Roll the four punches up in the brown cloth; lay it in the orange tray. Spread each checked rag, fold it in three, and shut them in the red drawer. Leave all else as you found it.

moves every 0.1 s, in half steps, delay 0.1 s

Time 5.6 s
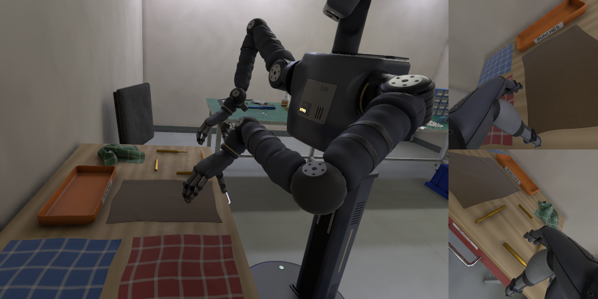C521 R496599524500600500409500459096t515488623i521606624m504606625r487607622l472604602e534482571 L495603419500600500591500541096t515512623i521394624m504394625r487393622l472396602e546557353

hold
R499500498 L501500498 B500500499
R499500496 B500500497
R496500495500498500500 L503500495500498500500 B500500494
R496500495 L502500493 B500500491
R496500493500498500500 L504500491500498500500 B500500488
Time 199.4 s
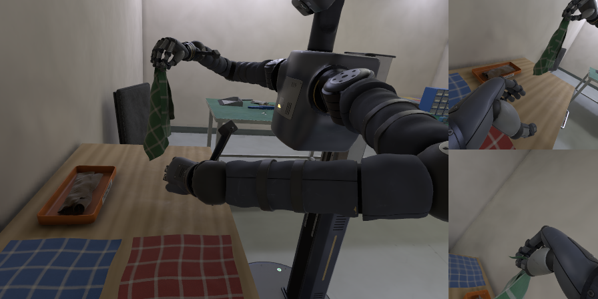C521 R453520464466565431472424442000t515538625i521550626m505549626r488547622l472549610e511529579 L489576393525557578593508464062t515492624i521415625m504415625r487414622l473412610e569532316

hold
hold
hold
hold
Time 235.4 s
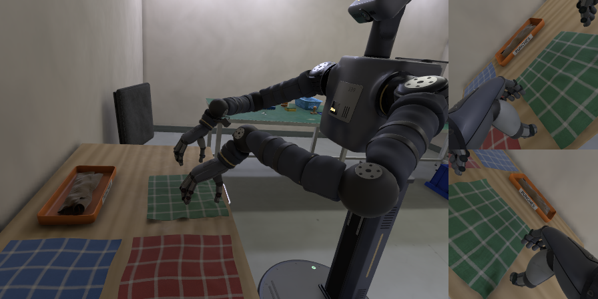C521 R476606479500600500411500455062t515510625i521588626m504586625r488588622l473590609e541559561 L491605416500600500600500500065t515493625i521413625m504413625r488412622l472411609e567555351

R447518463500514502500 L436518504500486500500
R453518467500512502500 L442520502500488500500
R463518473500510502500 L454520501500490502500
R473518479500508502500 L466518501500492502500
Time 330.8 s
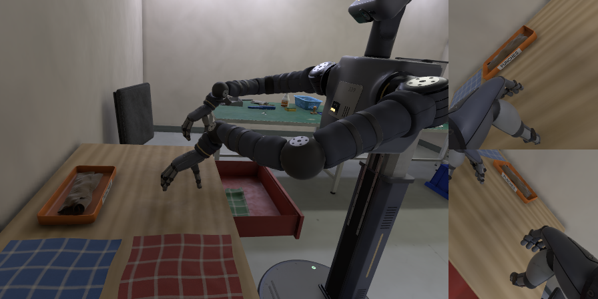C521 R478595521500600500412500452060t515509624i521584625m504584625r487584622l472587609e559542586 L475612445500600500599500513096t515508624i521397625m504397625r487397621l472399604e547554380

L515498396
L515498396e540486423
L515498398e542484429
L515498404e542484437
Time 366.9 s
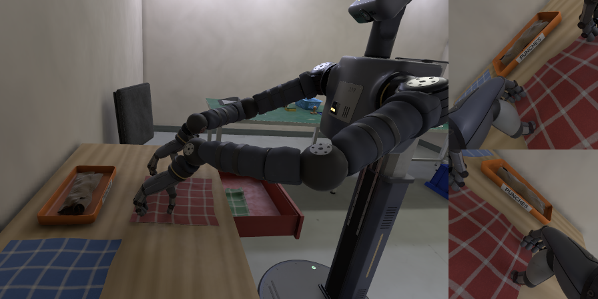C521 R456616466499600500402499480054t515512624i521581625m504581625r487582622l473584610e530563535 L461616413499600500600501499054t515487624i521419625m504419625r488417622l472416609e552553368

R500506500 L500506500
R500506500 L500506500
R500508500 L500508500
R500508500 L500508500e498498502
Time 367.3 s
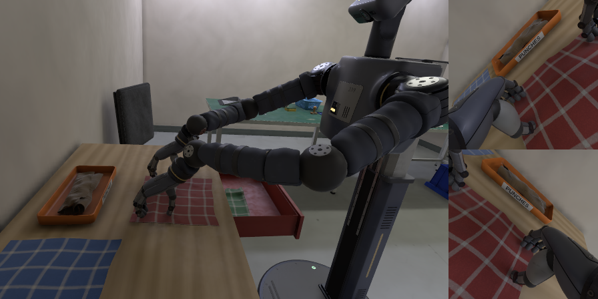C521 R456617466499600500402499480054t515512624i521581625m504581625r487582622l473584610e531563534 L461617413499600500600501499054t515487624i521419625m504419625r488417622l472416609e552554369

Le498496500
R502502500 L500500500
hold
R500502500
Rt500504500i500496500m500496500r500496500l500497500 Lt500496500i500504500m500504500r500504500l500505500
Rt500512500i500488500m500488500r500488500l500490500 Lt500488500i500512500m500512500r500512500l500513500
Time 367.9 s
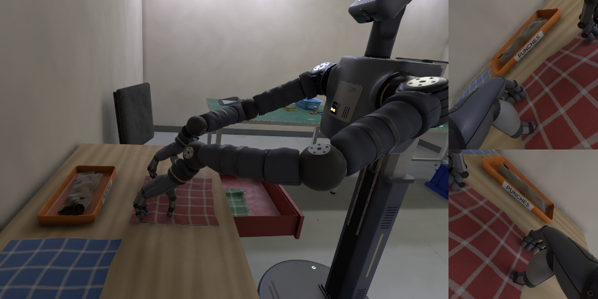C521 R456618466499600500402499480054t515512624i521581625m504581625r487582622l473584610e531563534 L461618413499600500600501499054t515487624i521419625m504419625r488417622l472416609e552553369

Ri500488500m500488500r500488500l500490500 Li500512500m500512500r500512500
Rt500510500i500494500m500495500r500495500l500491499 Lt500497500i500501500m500501500r500506499l500505500
Rt500504500i500497500m500497500r500497500l500497500 Lt500492498i500503499m500502499r500506499l500504500
Rt500499500m500499500r500497500l500495500 Lt501487497i500507499m500503499r500505500l500504500
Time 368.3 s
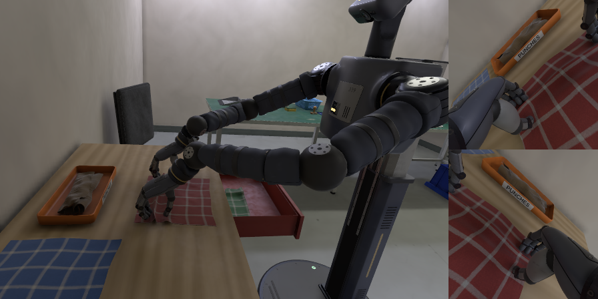C521 R456618466499600500402499480034t515521625i521570626m504570625r487571622l473575610e531563534 L461618413499600500600501499033t515478624i521430625m504430625r488428622l472428609e552553369

Rt500505498i500495499m500497499r500492500l499493500 Lt501485497m500506499
Rt501511497i500492498m500496499r500493500l500492500 Li500506499
Rt501513497i500492498m500496499l500495500 Lt500494499i500504499m500504500r500503500l501503500
Lt499510503i500496501m500499501r500497500l501497500
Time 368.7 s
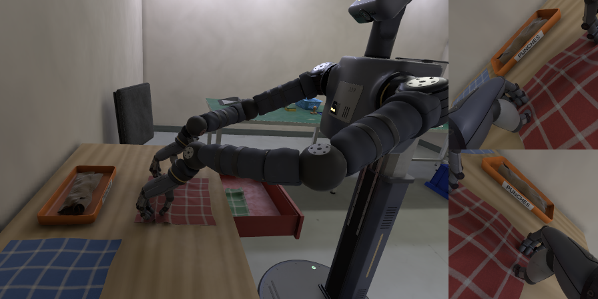C521 R456618466499600500402499480025t515527623i521565625m504568625r487565622l472566609e531564534 L461618413499600500600501499015t516464621i521436624m504433624r488434622l472432609e552553369

Rt500503500i500498500m500498500r500498500l500498500 Lt499512503r500497500
Rt499498501i500501501r500497500
Rt499495502l500498500
Rm500499501r500497500l500498500
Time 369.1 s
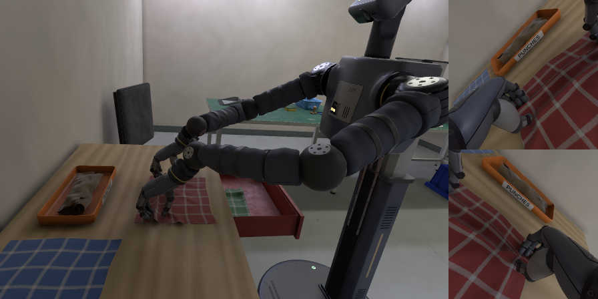C521 R456618466499600500402499480013t516534622i521561624m504565624r487562622l473563609e531564534 L461618413499600500600501499026t515473624i521432625m504432625r488432622l473429609e552553369

Rl500498500
Rl500498500
Rm500499500r500498500l500498500
Rt500502500i500498500m500498500 Lt500495500i500505500m500505500r500506500l500505500
Rt501506498i500496499m500497499
Rt501511497i500493499m500496499 L500502500t500495500i500505500m500505500r500506500
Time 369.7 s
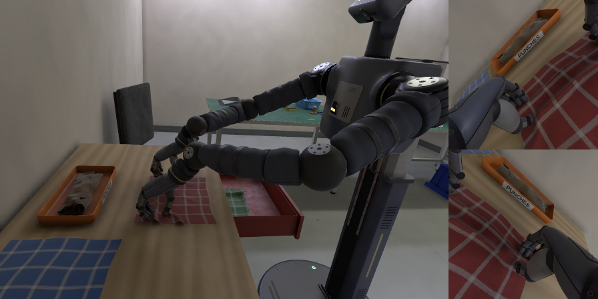C521 R456618466499600500402499480016t515531624i521561625m504563625r487558622l473560609e531564534 L461618413499600500600501499026t515474624i521433625m504433625r488432622l473430609e552553369

Rt501511497i500494499m500496499r500499500l500499500 Lt500496500i500505500m500505500r500506500l500505500
Lt500496500i500505500m500505500r500506500l500505500
Ri500497499m500498500r500498500l500498500 Lt500496500i500505500m500505500r500506500l500505500
Rt500504499i500496499m500498500l500497500 Lt500496500i500506500m500505500r500506500l500505500
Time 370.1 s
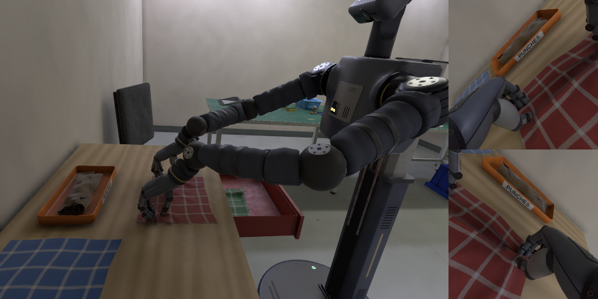C521 R456618466499600500402499480002t516540621i521556624m504559624r488557622l473559609e531564534 L461618413499600500600501499015t515469624i521439626m504438625r488440622l473436609e552553369

Rm500498500r500498500 Lt500496500i500506500m500505500r500506500l500505500
Rt500505499i500496499 Lt500496500i500506500m500505500r500506500l500505500
Ri500495499m500498500r500498500l500499500 Lt500495500i500506500m500505500r500506499l500505500
Rt500506498l500499500 Lt500495500i500506499m500505500r500505499l500505500
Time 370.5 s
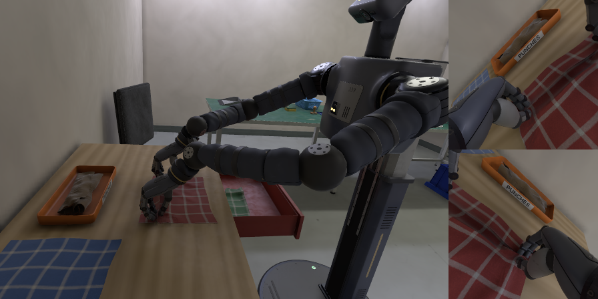C521 R456618466499600500402499480001t516540622i521555624m504557624r488555622l473556609e531564534 L461618413499600500600501499003t515464624i521446626m504445626r488448622l472443609e552553369

Ri499494498m500497499r500498500l499498500 Lt500494500i500506499m500506500l500505500
Rt500507498 Lt500492499m500506499l500505500
Lt500491497i499506498m500503498
Ri500494498l500499500 Lt501484495i499509497m501505497
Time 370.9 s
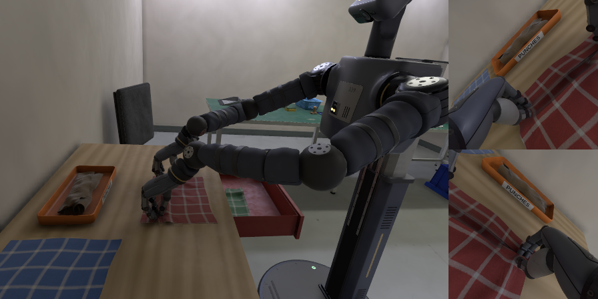C521 R456618466499600500402499480001t516540622i521555625m504556624r487553622l472554609e531564534 L461618413499600500600501499000t515464626i521449626m504449627r487453621l472449609e552553369

Rm500497499r500499500 Lt501479493i499511496m501506497
Ri500493498
hold
Rt500508497l500499500 Lt501480493
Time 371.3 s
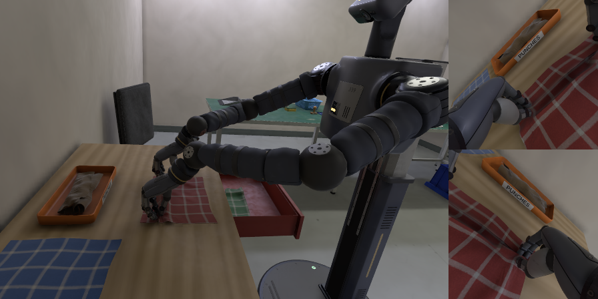C521 R456618466499600500402499480000t516540622i521555625m504556624r487552622l472554609e531564534 L461618413499600500600501499000t516463626i522450626m504449626r488453621l472451609e552553369

Rm500497499
Rr500499500
R500498500 L500500500
R502492500500500502500 L502492500
R502484500 L504482500500498502500
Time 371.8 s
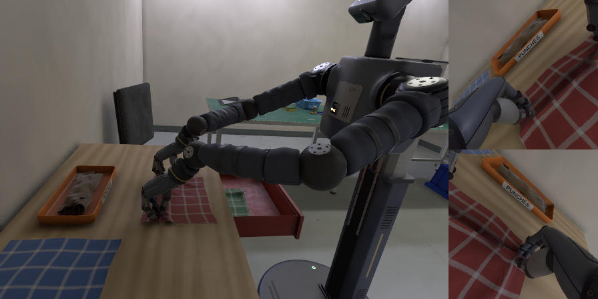C521 R456618466499600500402499480000t516540622i521555625m504556625r487551622l472553609e531564534 L461618413499600500600501499000t516462626i522450626m504449627r488453621l472451609e552553369

R504482502500498504500 L504476500500498504500
R506480502498498504500 L508476502500500504500
R508482502498498504500 L510476502500498506500
R510480500498498506500 L512476502500498506500
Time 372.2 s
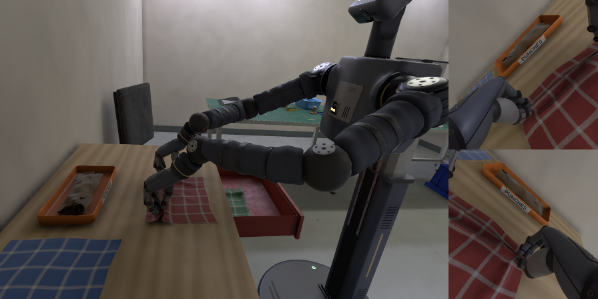C521 R457614466496600499402496479000t516540622i521555625m504556625r488551622l472553609e531563537 L462613413496600500600504500000t516462626i522450626m504451626r488453621l472451609e553552366

R514480502500498508500 L518476502500498508500
R518482502500498508500 L522474503500498508500
R518484502498498508500 L524478505502500508500
R518486502498498510500 L524480503502500510500
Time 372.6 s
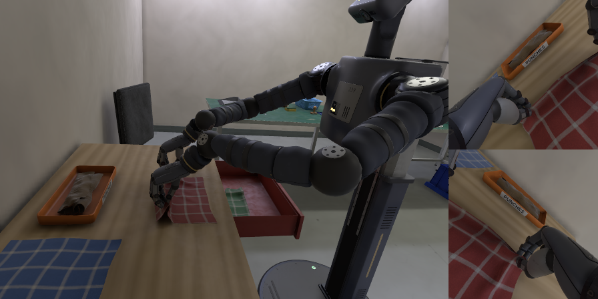C521 R460610466491600498403490478000t516540622i521555625m504555625r488551622l472553609e532563540 L466607414490600500600510501000t516462626i522450626m504451626r488453621l472451609e556552362

R518486502498498510500 L526484505500498510500
R522490505498500510500 L528486505500498510500
R524490505498500510500 L530488505500498510500
R520492503498498508500 L526490503500500510500e514500482
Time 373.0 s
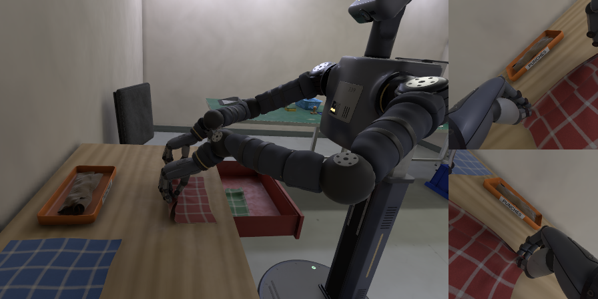C521 R464607467483598496404482477000t516540622i521555625m504555624r488551622l472553609e535564545 L472604414482598500598518502000t516462626i522450626m504451626r488453621l472451609e560553357

R510496502498498504500
hold
R498500500
hold
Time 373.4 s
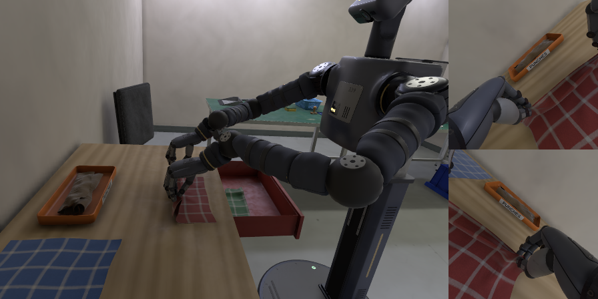C521 R466606468480598495405479477000t516540622i521555625m504555624r488551622l472553609e537565548 L474603415479598500598521502000t516462626i522450626m504451626r488453621l472451609e562553355

hold
hold
hold
hold
R510494502500500506500 L514490502500498506500
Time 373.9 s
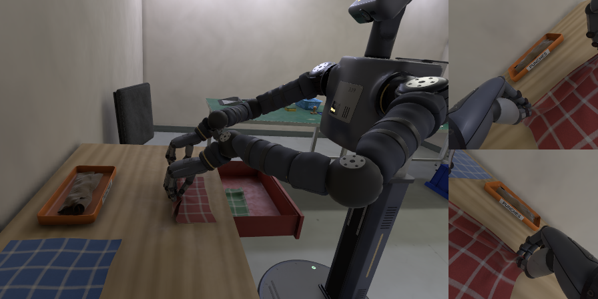C521 R466606467480598495405480477000t516540622i521555625m504555624r488551622l472553609e537565548 L474603415479598500598521502000t516462626i522450626m504451626r488453621l472451609e562553355

R520488505498500512500 L528482505500498510500
R528488505496498514500e515504524 L536484505500498512500
R528492505496498514500 L536488505500498514500
R526498507498498514500 L536496505500498516500
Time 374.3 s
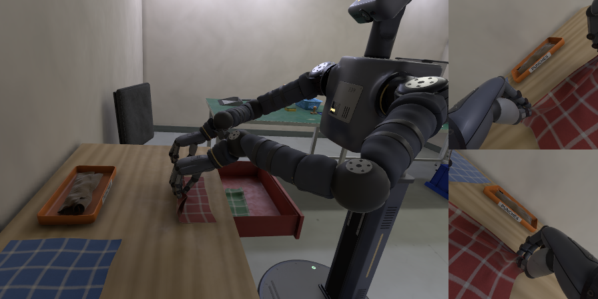C521 R469604468473596493407473477000t516540622i521555625m504555624r488551622l472553609e539566551 L478600416473596499596527503000t516462626i522450626m504451626r488453621l472451609e565554352

R528504505496498514500 L536502505500500516500
R530506505496498516500 L538508505498500516500
R530508505496498516500 L540512505498498516500
R528510505496498516500 L538514507500498516500e526522495
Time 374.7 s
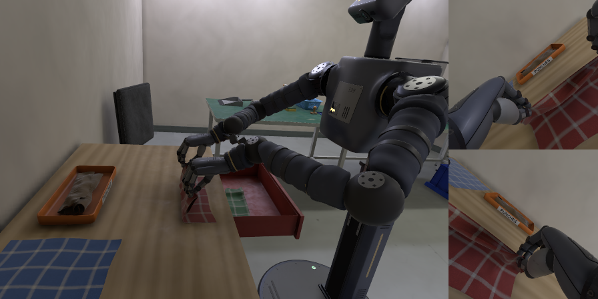C521 R474604469463592490411461476000t516541622i521555625m504555624r488551622l472553609e544569556 L486600417461592498592539504000t516462626i522450626m504451626r488453621l472451609e571559349

R526512505496498516500 L534516505500498516500e524522497
R526516505496498516500 L532520505500498516500e524526499
R524518505496498516500 L532526505500498516500e526528501
R520520505496498514500 L528526505500498516500
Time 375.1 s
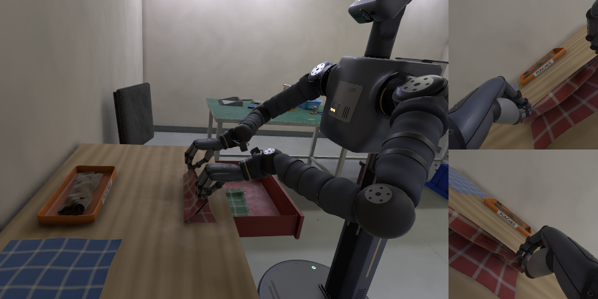C521 R480607470452587486417450476000t516541622i521555625m504555624r488551622l472553609e551574559 L493603418451587497587550505000t516462626i522450626m504451626r488453621l472451609e576564349

R518522502498498512500i499493497 L524528505500498514500
R514520502498500512500 L518528504500498510500
R510518502496500510500 L512526502498500510500
R506518502498498508500 L508526500498500510500
